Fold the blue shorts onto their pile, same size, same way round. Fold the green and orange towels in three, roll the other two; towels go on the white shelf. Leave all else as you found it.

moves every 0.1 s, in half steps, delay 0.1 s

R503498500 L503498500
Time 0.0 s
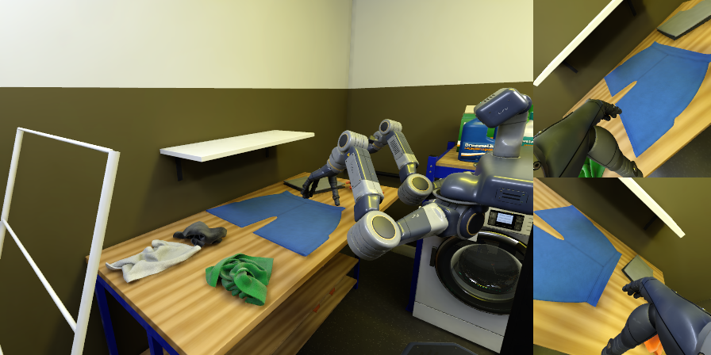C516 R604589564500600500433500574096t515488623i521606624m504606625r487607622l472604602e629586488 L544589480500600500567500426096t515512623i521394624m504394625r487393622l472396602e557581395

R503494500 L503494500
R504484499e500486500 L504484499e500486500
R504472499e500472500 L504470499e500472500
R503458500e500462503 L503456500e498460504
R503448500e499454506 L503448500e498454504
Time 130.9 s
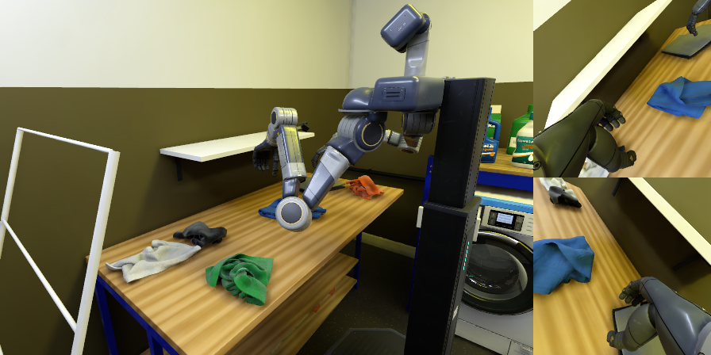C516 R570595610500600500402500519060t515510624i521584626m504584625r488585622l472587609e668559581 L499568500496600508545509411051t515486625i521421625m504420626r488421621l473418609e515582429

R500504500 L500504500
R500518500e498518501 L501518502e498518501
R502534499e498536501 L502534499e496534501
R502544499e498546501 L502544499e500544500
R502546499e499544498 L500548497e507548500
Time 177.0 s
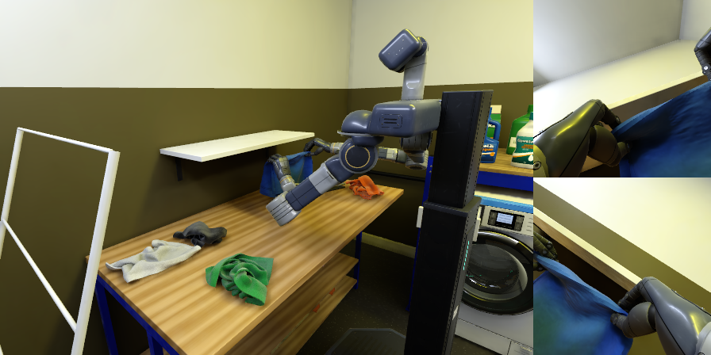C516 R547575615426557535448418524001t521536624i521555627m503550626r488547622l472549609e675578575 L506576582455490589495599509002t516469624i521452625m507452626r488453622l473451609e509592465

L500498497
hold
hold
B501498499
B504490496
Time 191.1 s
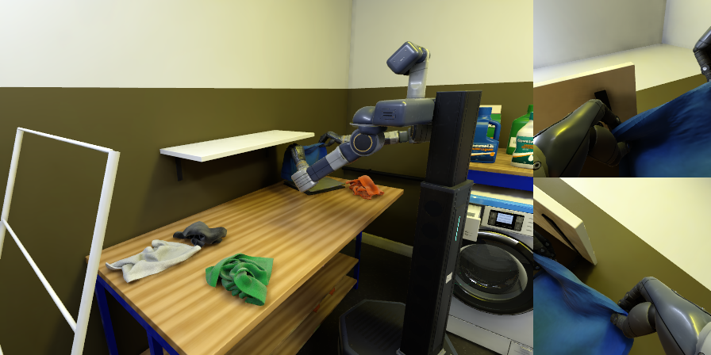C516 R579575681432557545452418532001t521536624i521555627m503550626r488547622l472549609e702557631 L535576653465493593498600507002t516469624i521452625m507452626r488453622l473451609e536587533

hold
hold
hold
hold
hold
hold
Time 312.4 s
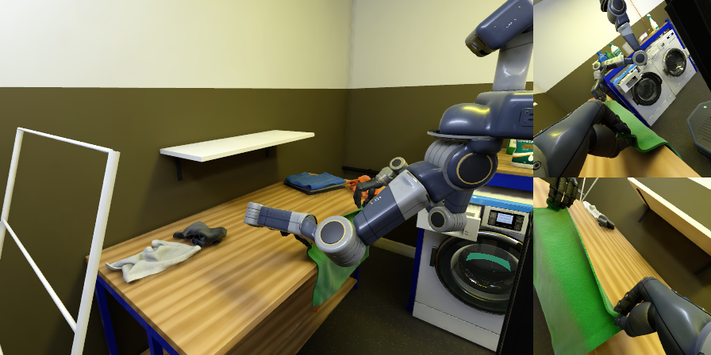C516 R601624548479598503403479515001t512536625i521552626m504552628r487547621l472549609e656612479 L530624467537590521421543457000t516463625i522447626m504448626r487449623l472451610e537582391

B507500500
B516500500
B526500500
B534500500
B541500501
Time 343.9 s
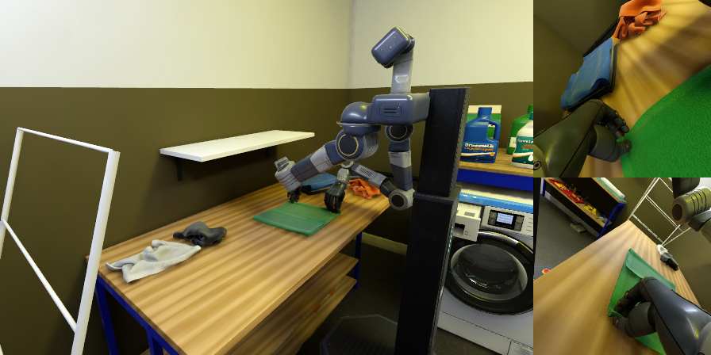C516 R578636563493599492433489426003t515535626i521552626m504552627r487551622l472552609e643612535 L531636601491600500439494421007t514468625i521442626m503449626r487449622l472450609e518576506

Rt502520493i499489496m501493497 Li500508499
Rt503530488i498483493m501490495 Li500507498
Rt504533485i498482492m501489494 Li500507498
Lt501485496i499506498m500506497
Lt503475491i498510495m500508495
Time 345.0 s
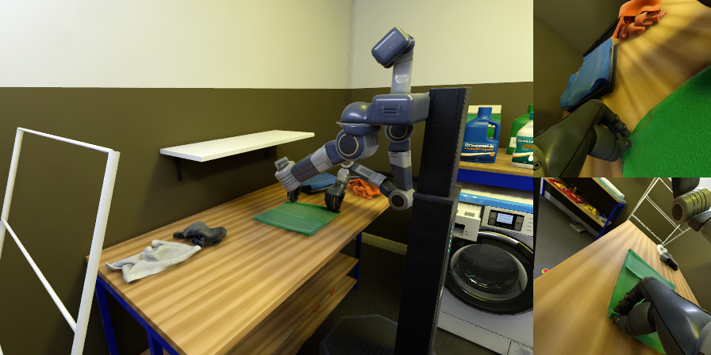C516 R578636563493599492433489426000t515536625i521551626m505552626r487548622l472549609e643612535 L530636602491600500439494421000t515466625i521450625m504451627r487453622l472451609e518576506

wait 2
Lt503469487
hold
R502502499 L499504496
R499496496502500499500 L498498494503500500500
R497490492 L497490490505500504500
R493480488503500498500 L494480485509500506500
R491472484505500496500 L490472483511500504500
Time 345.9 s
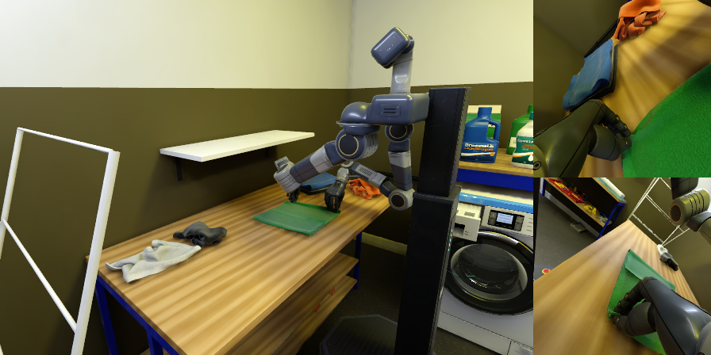C516 R577634562494600494433491426000t515536625i521551626m505552626r487547622l472549609e643612536 L530634600489599503439496421000t515464625i522450625m504451627r487453622l472451609e516577502

R489470481504500495500 L489470478512500506500t503470487
R487470480502500496500 L488472477512502506500e477504459
R485472479503500498500 L488474477512502506500
R483474477505500496500 L485474476512502506500
R481476474505500496500 L484476475512502506500
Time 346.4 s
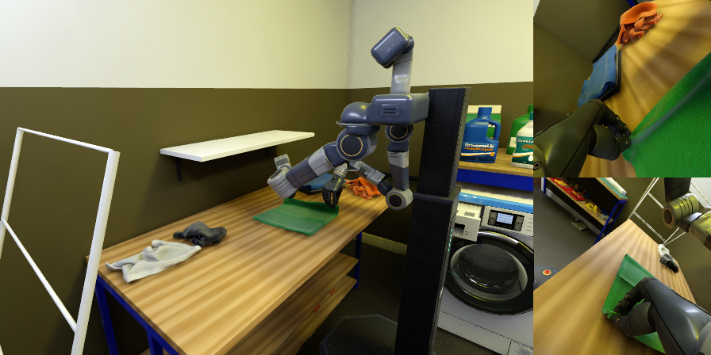C516 R573626557498600497433496426000t515536625i521551626m505552626r487547622l472549609e639613538 L526627595484597515438502422000t515464625i522450626m504451627r487453622l472451609e510579491

R481478474505500496500 L483480473512500506500
R481480474503500498500 L484482472511500504500
R482484476503502498500 L485484474508502504500
R485488479503500498500 L487490480508502504500
R488492484 L491494484
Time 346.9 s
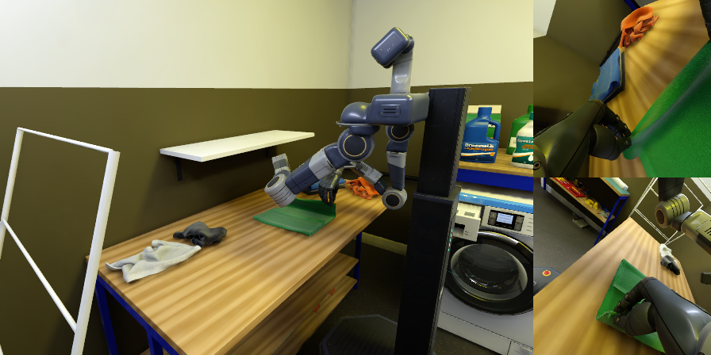C516 R568622551501600501433501426000t515536625i521551626m505552626r487547622l472549609e635613541 L521622588479595525437506423000t515464625i522450626m504451627r487453622l472451609e509583481

L496496491501500502500
L500498497501500502500
L502500499
hold
hold
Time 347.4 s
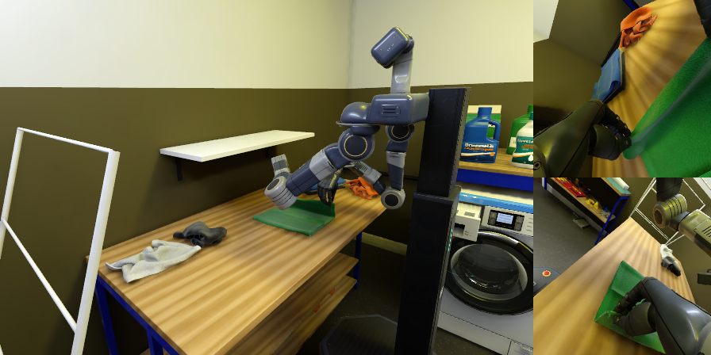C516 R567621550501600501433501426000t515536625i521551626m505552626r487547622l472549609e635613541 L520622587479594526437507423000t515464625i522450626m504451627r487453622l472451609e508583479

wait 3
R503500500502500499500
hold
R502498499
hold
R498498494 L499498496
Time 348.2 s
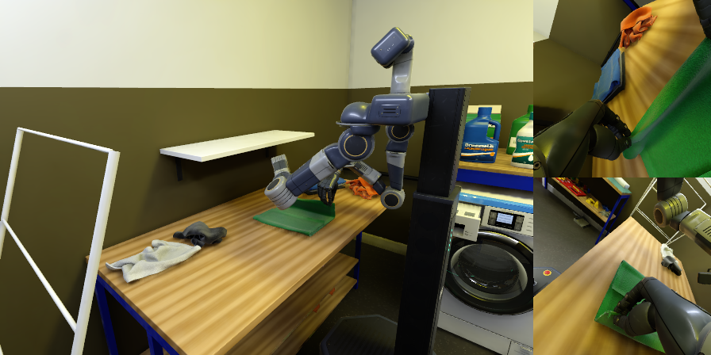C516 R567621550501600502433502426000t515536625i521551626m505552626r487547622l472549609e635613541 L520622587479594526437507423000t516464625i522450626m504451627r487453622l472451609e508583479

R493496488502500499500 L492496489503500500500
R487494480503500498500 L486494481504502499500
R480494473505500496500 L481492474506502498500e496504471
R476494468505502496500 L475492469507502500500e498506464
R475494466505500496500 L472494466507502500500e503510460
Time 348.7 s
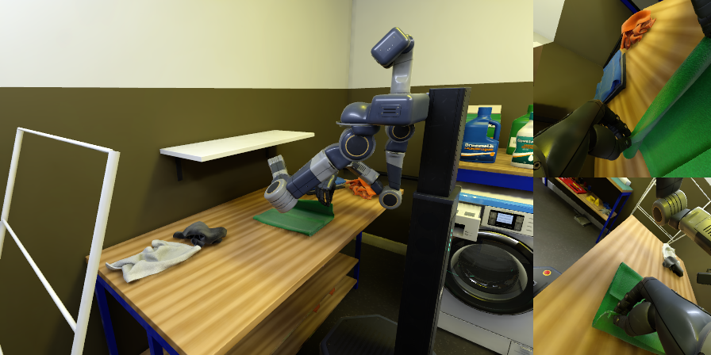C516 R562620545504600505433506426000t515536625i521551626m505552626r487548622l472549609e631613542 L515621582480593530436510424000t516464625i522450626m504451627r487453622l472451609e508585473

R474494465506500495500 L474496465509502498500e506512461
R474496465506500495500 L472496466509504498500
R473498463505500496500 L472498466506504498500
R473500463505500494500 L471500464505502496500
R474502465505500494500 L469500465505502494500
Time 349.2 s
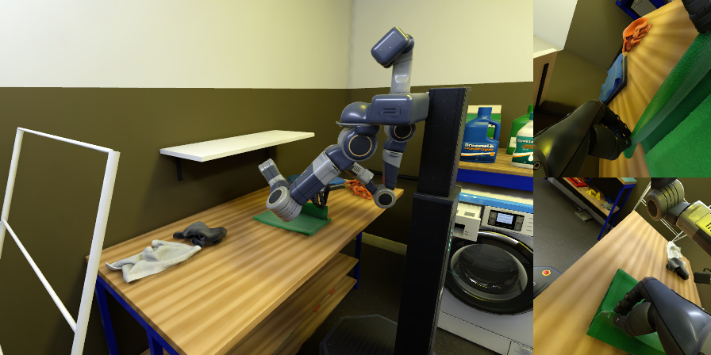C516 R554619535509599510434514426000t515536625i521551626m505552626r487548622l472549609e623612544 L508620573483591537434517427000t516464625i522450626m504450627r487453622l472451609e510588462

R474504465506500495500 L471502467505502494500
R474504465506500495500 L471506467504502495500
R474506465506500495500 L472506466502502493500
R474508465506500495500 L472508466501504492500
R474510465506500495500 L471508467502504493500e499498486
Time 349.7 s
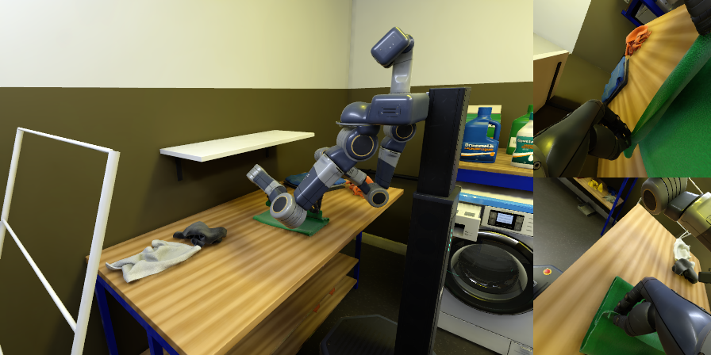C516 R546621526515597517435522428000t515536625i521551626m505552626r487548622l472549609e615610543 L500622563491591540434524429000t516463625i522450626m504450627r487453622l472451609e513591456

R475512466506500495500 L472510469501502492500
R476514468505500496500 L473514470499502488500
R479518471505500496500 L474516472498502487500
R481520474505500496500 L477518475498502487500
R485518476503500498500 L482516479497502490500
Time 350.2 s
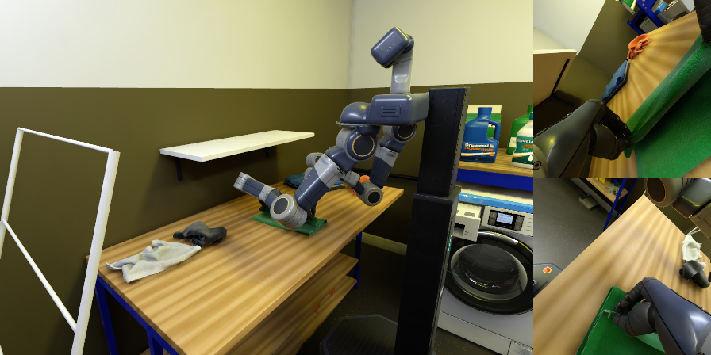C516 R539626518520596522436529429000t515536625i521551626m505552626r487548622l472549609e607608542 L492626555502592540435532431000t516463625i522450626m504450627r487453622l472451609e513590455

R489514481503500498500 L485512484498500491500
R494510489 L493508490
L499504496499500498500
hold
hold
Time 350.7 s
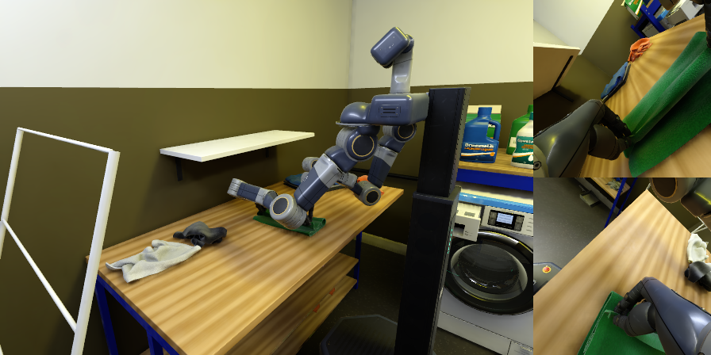C516 R537628515521595523436531429000t515536625i521551626m505552626r487548622l472549609e606607541 L490628553506592539437534430000t516463625i522450626m504450627r487453622l472451609e513590455

hold
hold
R502502499498500501500 L501500502497500502500
R502504499495500504500 L501502502492500503500
R501506502492502506500 L500504500488498504500
R501506502492502509500 L499506498486498505500
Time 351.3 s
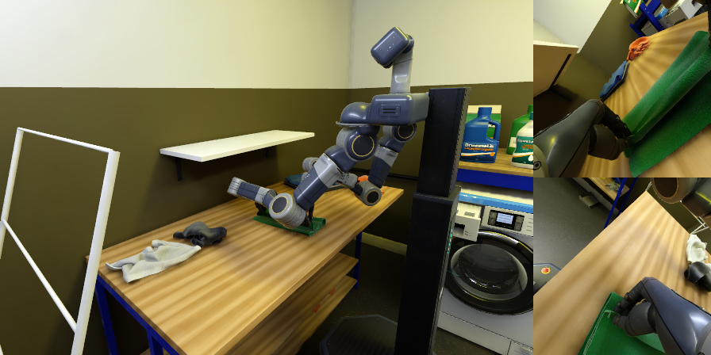C516 R537629515519596521436528429000t515536625i521551626m505552626r487548622l472549609e608608541 L489629553505593536436530429000t516463625i522450626m504450627r487453622l472451609e511589456

R503508500492500509500 L502506499486498505500
R503508500493500508500 L502506499485496504500e485484504
R503506500492500506500 L499506498488498504500
R502504499494500505500 L499504498492500503500
L502502499496500501500
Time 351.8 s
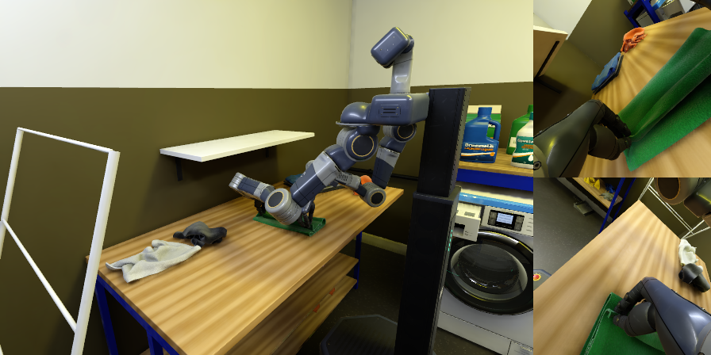C516 R537631515512598513434518427000t515536625i521551626m505552626r487548622l472549609e613610542 L489631552500597524437519425000t516463625i522450626m504451627r487453622l472451609e508586457

R503500500
L503498500
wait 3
L504498502
hold
hold
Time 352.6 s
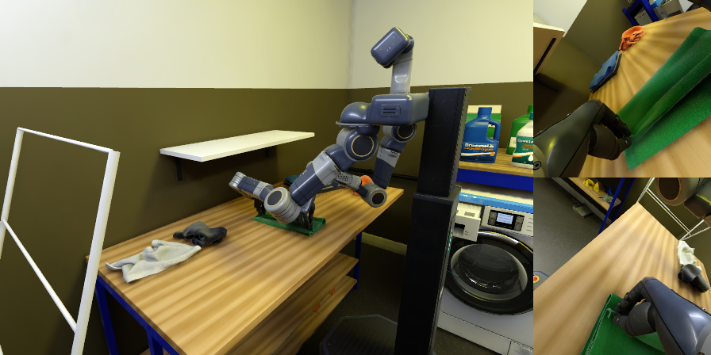C516 R537631515512598513434518427000t515536625i521551626m505552626r487547622l472549609e613610542 L489631552500597523437518424000t516463625i522450626m504451627r487453622l472451609e508586457

hold
Rt503528488i499485494m500492496r500502500l500502500 Lt503474489i498513494m500508495r500498500l500498501
Rt502512495i500500499m499503498r499511501l498509501 Lt501490495i499499499m500495498r499489501l498490502
Rt500492499i500515500m499516499r499524502l499520501 L503500500t500508499i499484500m500482499r499479501l499481501
Rt500485499i497521500m499519500r500517500l500521500 Lt499516500i499481500m501479499r500478500l500480500
Rt500482500i498521498m500516500r502508498 Lt499519501i499480499m500483499r501486499l501488499
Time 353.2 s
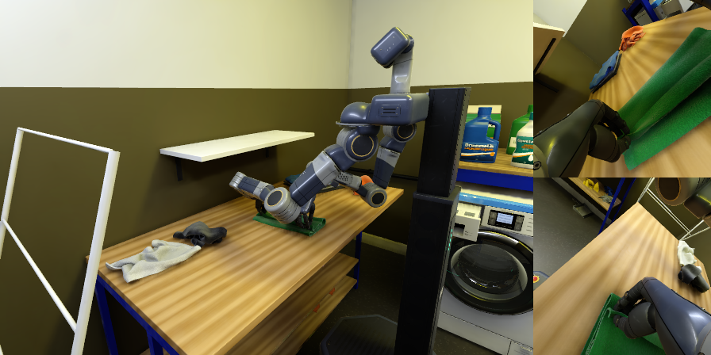C516 R537631515512598513434518427019t515530624i522563626m504566625r487567623l471567610e613610542 L489631552500597523437518424019t515469623i521436626m504435625r487433622l471433610e508586457

Rt500490500i499511499m500507500r501506498l501507499 Lt500510501i500491500m500492500l501493499
Rt500497500i500503500m500501500l501503499 Ll501496499
Ri500499500 Li500501500
Rt500501500 Lm500501500
L503498500t500499500
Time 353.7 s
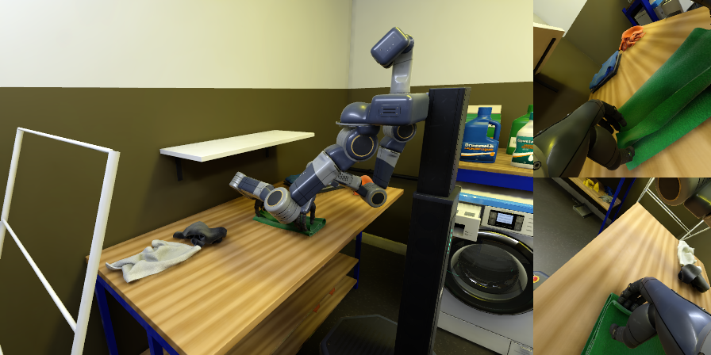C516 R537631515512598513434518427036t515521624i521572625m504572626r488573621l472575609e613610542 L489631552500597523437518424036t515479624i521428625m504428625r487427622l472425609e508586457

hold
hold
hold
hold
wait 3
R498500494497500502500 L499498496497498502500
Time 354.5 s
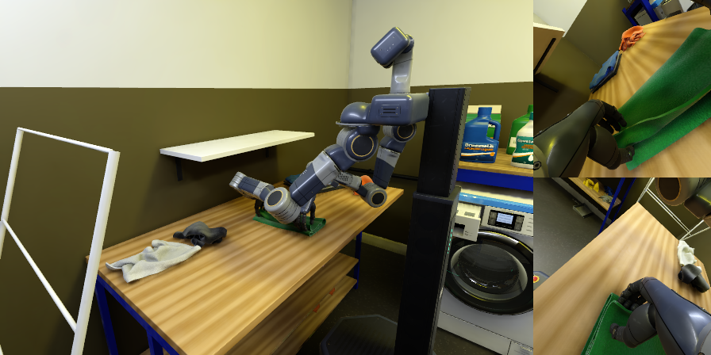C516 R537631515512598513434518427036t515521624i521572625m504572626r488573621l472575609e613610542 L489631552500597523437518424036t515479624i521428625m504428625r487427622l472425609e508586457

R492500489495500506500 L494498489494498505500
R488500484493500508500 L487500482492498506500
R485500479490500510500 L485500479490498507500
R481500474490500510500 L481498474492500509500
R480498473490500507500 L480498473493500508500
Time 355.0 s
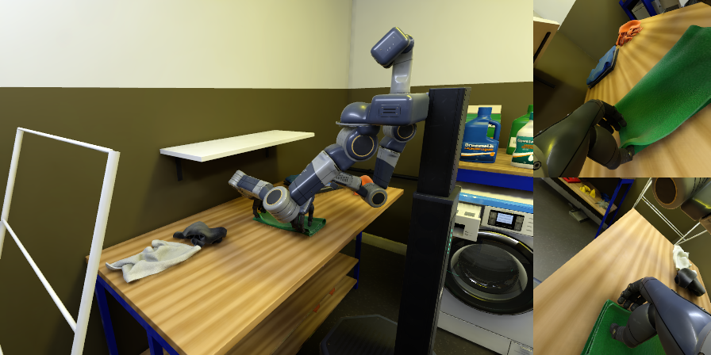C516 R533632510506600507433509426036t515521624i521572625m504572626r488573621l472575609e613610542 L485631548495599516438510422036t515479624i521428625m504428625r487427622l472425609e507584455

R479496471492502506500 L479496471496498508500
R477496472495504506500 L479494471499498508500
R481492474496504505500 L484490472502496506500e501496474
R485486479496506505500 L490488473505494506500
R488476484496508505500 L497482475505492506500
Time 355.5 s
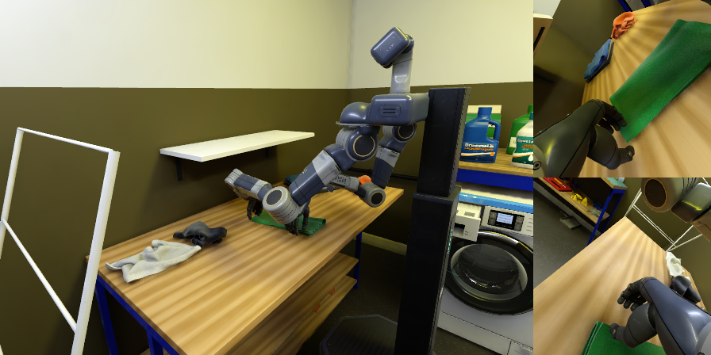C516 R526630503501600501431501428036t515521624i521572625m504572626r488573621l472575609e610609540 L479630539488598515439505421036t515479624i521428625m504428625r487427622l472425609e508583448

R492470486495508504500 L502478476505490506500
R496472491495506504500 L506478481504492505500
R499478496 L505482486502496503500
R502488499 L505490494501498502500
L504496499
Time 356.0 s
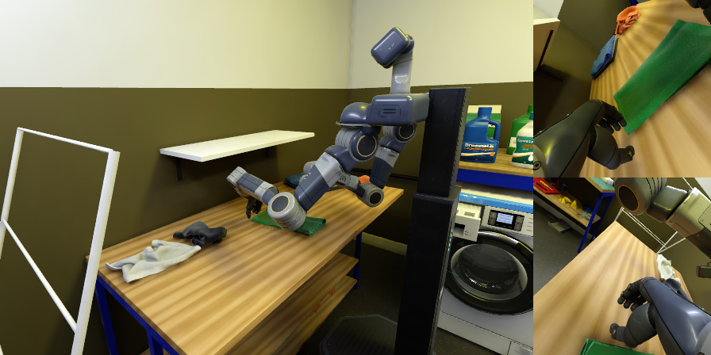C516 R524624500498600498427497432036t515521624i521572625m504572626r488573621l472575609e608608540 L479625534482597518444505417036t515479624i521428625m504428625r487427622l472425609e511585442

hold
hold
R510494510500504503500t500491500i500509500m500509500r500509500l500509500 L507498500499500498500t500509500i500492500m500491500r500491500l500492500
R521488522498508504500t500483500i500517500m500517500r500516501l500516500 L514496502t500515500i500486500m500485500r500486500l501488501
R532482536496512505500r500515500 L521494505496502498500r500488500
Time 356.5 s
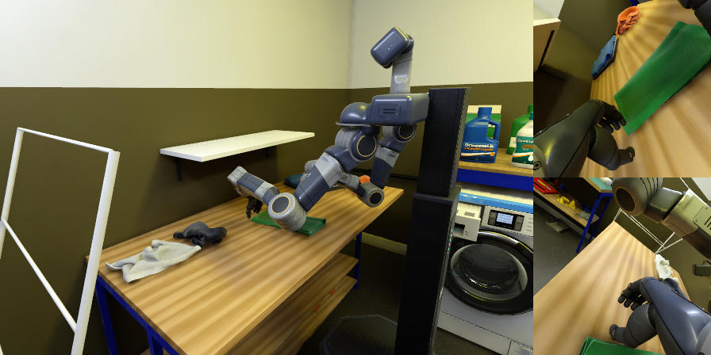C516 R526623502496600497425495434054t515513624i521582625m504581626r488582622l472585610e611609540 L480625534483597517444505417052t515486625i521420625m504419625r487419622l473416610e511585442

R541480545495514506500r500508500 L525494504495502496500m500494500
R545480551495516506500l500502499 L528496504495502496500i500498500l499498499
R548480554495518506500 L531496505495502496500r500499500
R548480554495518506500 L534496505495502496500
R548482554496518508500 L534496505494502495500l499496499
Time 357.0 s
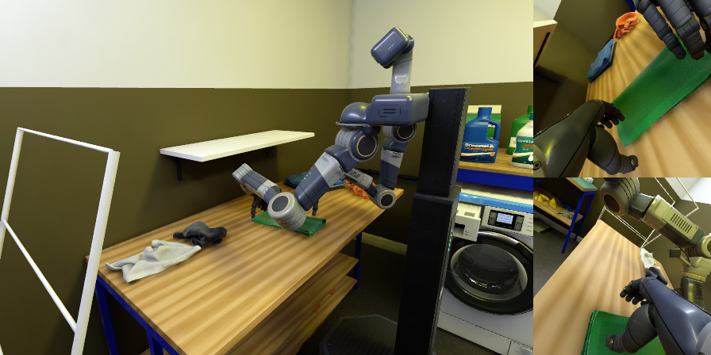C516 R537617516489599493416487447070t515504624i521589625m504589626r487590622l473589609e627613542 L487624535487598513443503418065t515494624i521414625m504413625r487413622l473414610e511585442

R549484556496518508500l500503499 L534496505494502495500e494494505
R549486556496520508500 L532498506495502496500l500497499e495494504
R549488556498520507500 L535500507496502495500e498498504
R549490556498520507500 L538500507496502495500
R549488556497520510500 L538500507496502495500
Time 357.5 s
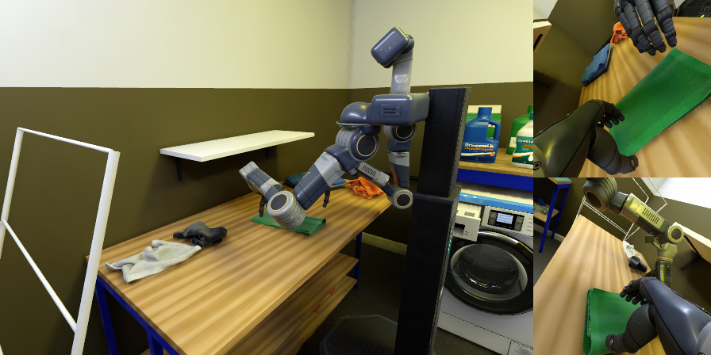C516 R550613531480598493409478465070t515504624i521589625m504589626r487590622l473590609e646612541 L496624537492599508442502419065t515494624i521414625m504413625r487413622l473411609e510584443

R549488556497520510500 L539500509495502494500
R549490556499522508500e574478485 L540502507494500495500
R547492557499522508500 L539504506495500496500
R547494557499520508500 L536504505496502495500
R547494557500520510500 L535504507496502495500
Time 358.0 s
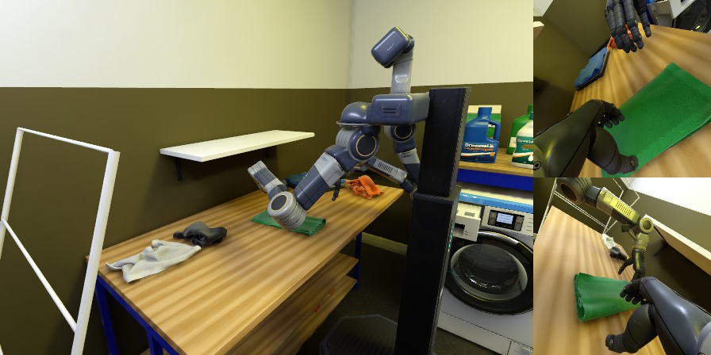C516 R563611547470595496406469484070t515504624i521589625m504589626r487590622l473590609e667605535 L507625539497600503441501419065t515494624i521414625m504413625r487413622l473410609e511586445

R547496557498522511500 L532504506496502495500
R547498557497522510500 L530504503496502495500
R547500557498522511500 L527506500
R544500557500520513500 L523508498496500498500
R544502557502520513500 L520512497
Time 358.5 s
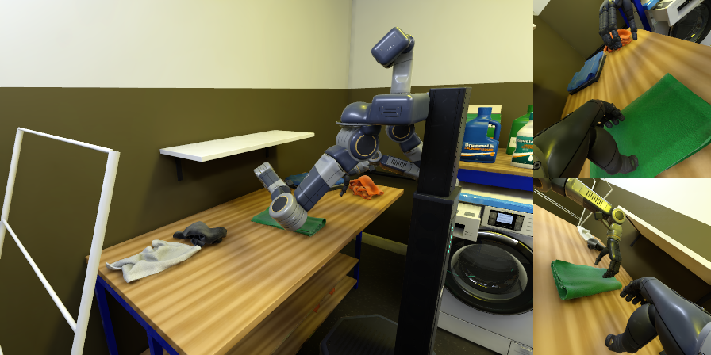C516 R575610563459591502409459503070t515504624i521589625m504589626r487590622l473590609e682594523 L514627539500600500440500420065t515494624i521414625m504413625r487413622l473410609e512587447

R543502558502522513500 L520514500
R542500556501522514500 L514516499500500497500
R537500550501520512500 L508518497
R527500540502514509500 L503516498
R517500530502510509500 L502514499
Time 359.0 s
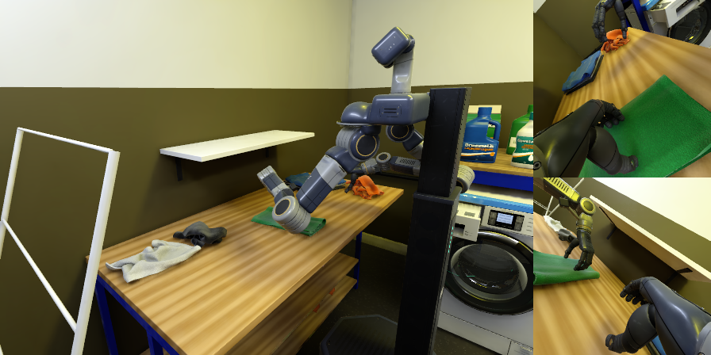C516 R585610578450586511416449519070t515504624i521589625m504589626r487590622l473590609e686586515 L518632539502600499440501420065t515494624i521414625m504413625r487413622l473410609e514590446

R509500516501506504500
L502502499
hold
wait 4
L500500497m500499500
hold
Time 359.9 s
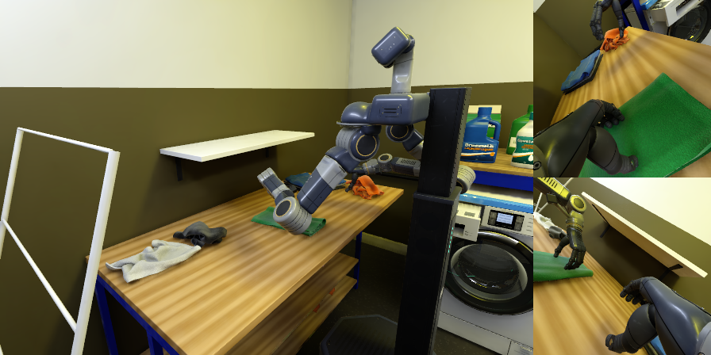C516 R585610581449585513418447521070t515504624i521589625m504589626r487590622l473590609e685586514 L517633539502600500440501420065t515494624i521414625m504413625r487413622l473410609e515590446

hold
hold
L502502499
L502504499
L502504499
L502504499
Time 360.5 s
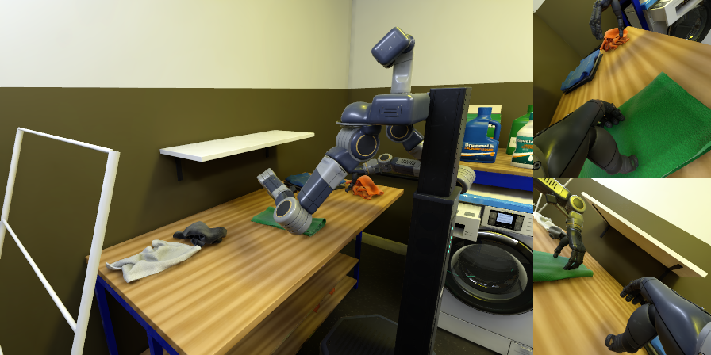C516 R585610581449585513418447521070t515504624i521589625m504589626r487590622l473590609e685586514 L517633539502600500440501420065t515494624i521414625m504413625r487413622l473410609e515591446

L502506499e496496501
L502506499
L500504500
L501502502498500501500i500499500
L503502500
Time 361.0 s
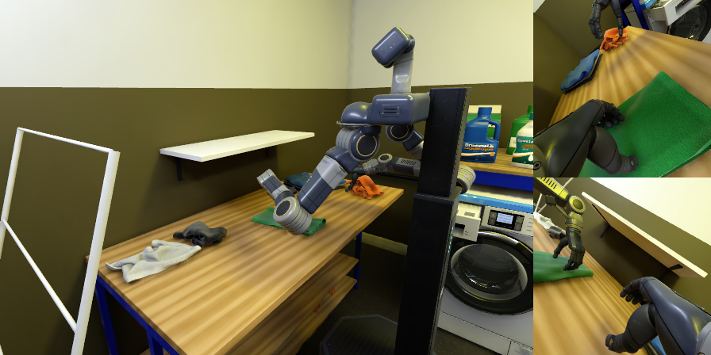C516 R585610580449585513418447521070t515504624i521589625m504589626r487590622l473590609e685586514 L517634539502600500440501420065t515493624i521414625m504414625r487413622l473410609e515590446

hold
hold
L500502500500496500500m500498501
L500502500500490500500
L503502500498484501500i501499500
L504502502498482501500
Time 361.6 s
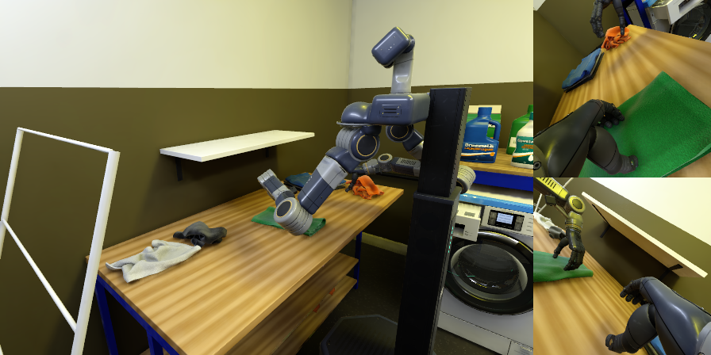C516 R585610580449585513418447521070t515504624i521589625m504589626r487590622l473590609e685586514 L517634539502600500444501417065t515493624i521413625m504414625r487413622l473410609e516591445

L506502505500478500500m500498501
L508502507500476500500
L512502509497476500500m499498500
L513500510497476500500i500499500m499498500
L514500512500478500500
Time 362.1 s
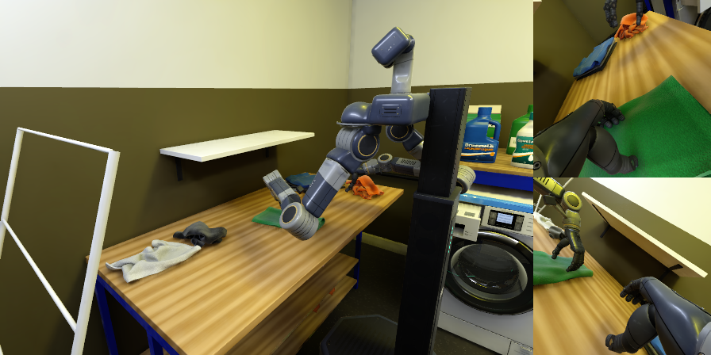C516 R585610580449585513418447521070t515504624i521589625m504589626r487590622l473590609e685586514 L519634541502600500462500407066t515494624i521413625m504413625r487413622l473410609e521595443

L512500513500480500500t500499500
L511502512500484500500
L512502509500488500500i499500500
L506500505
Le496496501
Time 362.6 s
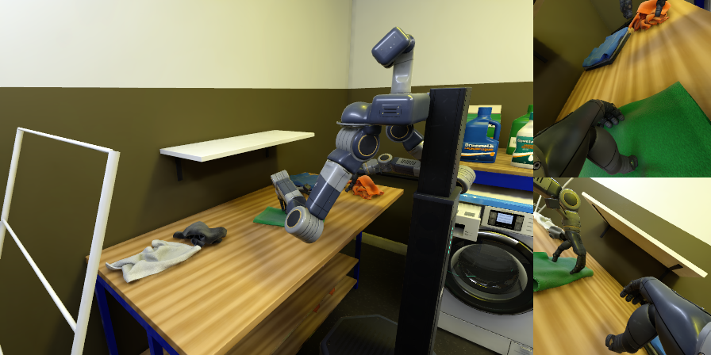C516 R585610580449585513418447521070t515504624i521589625m504589626r487590622l473590609e685586514 L521634544502600500477501403065t515493624i521413625m504413625r487413622l473410609e524597444

hold
hold
L503500500498494501500m501498500
L504500502498488501500
L507500502500484500500
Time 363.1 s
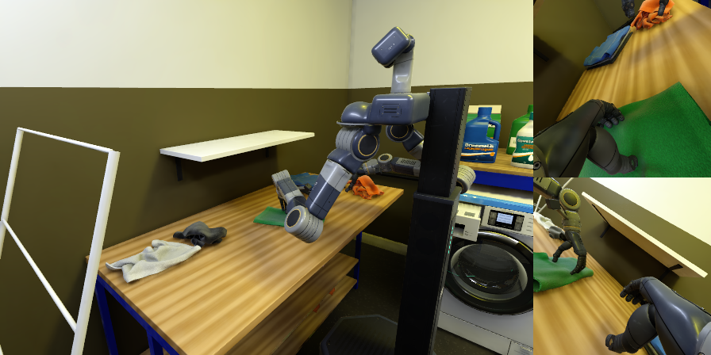C516 R585610580449585513418447521070t515504624i521589625m504589626r487590622l473590609e685586514 L522634544502600500480500402065t515493624i521413625m504413625r487413622l473410609e524597444

L507502502500480500500i501500500
L507502502500478500500
L508500504500476500500
L508500504500474500500
L506500505500474500500t501500500
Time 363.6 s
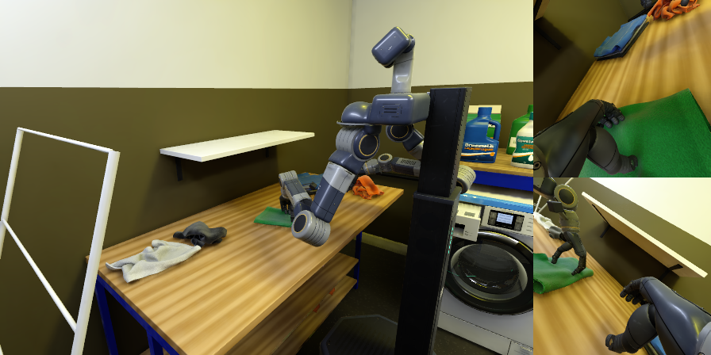C516 R586610580449585513418447521070t515504624i521589625m504589626r487590622l473590609e685586514 L523634545502600501500501400065t515493624i521413625m505413625r487413622l473410609e531602444

L506500505498474501500m499499500
L508502504498474501500
L507502502500474500500
L507500502499476498500m499499501e524514509
L507500502499478498500i499500500
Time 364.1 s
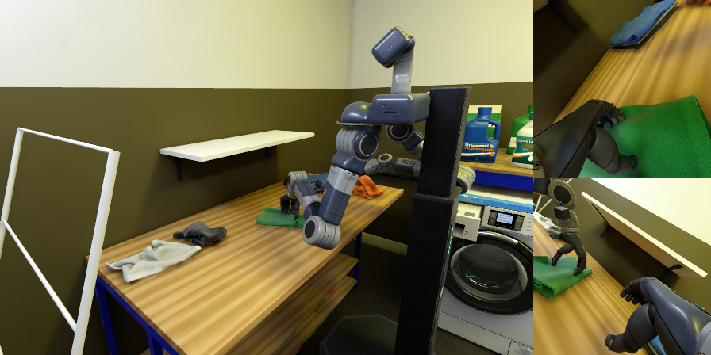C516 R586610581449585513418447521070t515504624i521589625m504589626r487590622l473590609e685586514 L525634546502600501525501403065t515493624i521413625m504413625r487413622l473410609e539606447

L507502502500478500500
L505502504500482500500
L504500502498488501500t501501500
L502502499498494501500
hold
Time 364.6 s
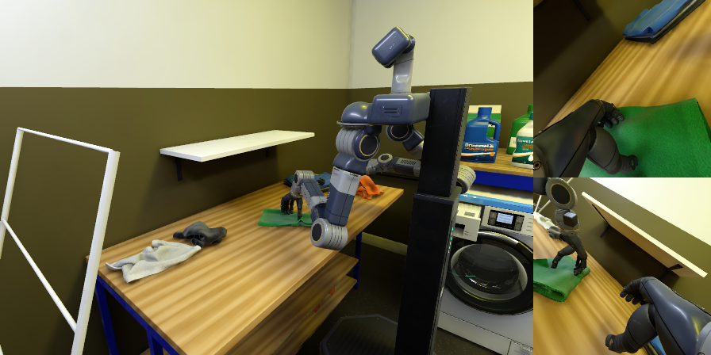C516 R586610581449585513418447521070t515504624i521589625m504589626r487590622l473590609e685586514 L526634547501600501540500408065t515493624i521413625m504413626r487413622l473410609e544609449

hold
R493502490499504496500t500506500i500495500m500496500r500496500l500497500 L502492499t501496500i500504500m500504500r500504500l500504500
R484506482498508491500t500514500i500487500m500488500r500488500l500489500 L499484498500502500500t500488500i500512500m500512500r500512500l500512500
R475506473496510488500t500513500i500487500m500488500 L496476498498504501500t500488500i500512500m500512500r500512500l499512500
R469508468494514485500t500511500i500488500m500488500r500488500l499493499 L496472498498506501500t500489500i500512500m500513500r500512500l499511500
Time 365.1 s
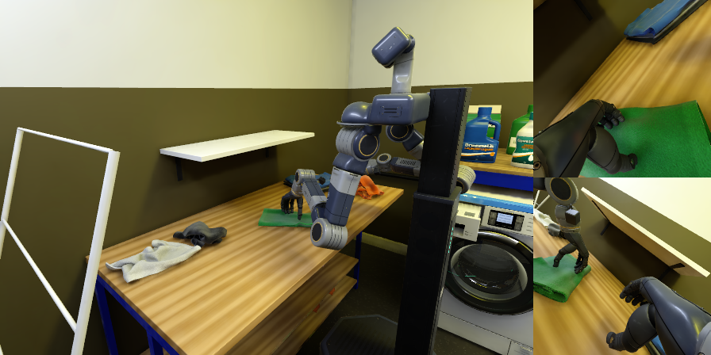C516 R583611578453587514416451525052t515513624i521580625m504581626r487582622l473581610e684587513 L526632547501600501540500408050t515486624i521422625m504420626r487421622l473420609e542608450

R464512465493518483500t500510500i500489500m500488500r500488500l499491499 L494476499500510503500t500490500i500505500r500505500l500505500
R463514463494520482500t500509500i500495500m500494500r500494500l500496500 L490484500500514503500i500505500m500506500r500505500l500505500
R463514463493520483500t500502500i500496500m500495499r500495500l500495500 L482490499500518503500t500497500i500504500m500504500r500504500l500504500
R461516461491520484500t500502500i500498500l500496500 L476494501501520502500t500497499m500503499
R460520460492520486500t500502500 L467494502501522502500t501486496i500508498m500506498r500502500
